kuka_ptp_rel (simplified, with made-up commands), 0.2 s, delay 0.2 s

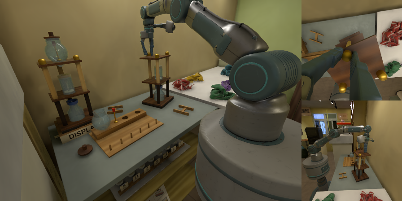R joints -7 52 37 -1 92 -170, 745 90 355, -1 -1 -100, -5 -100 1, 25. Torso joints 197. Base. Camera -227 411 453, 87 -27 -41, -32 -95 -6

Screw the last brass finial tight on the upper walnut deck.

PTP_REL {A1 -0.20, A2 -0.91, A3 1.78, A4 0.18, A5 -0.66, A6 22.64}
GRIP(21.7)
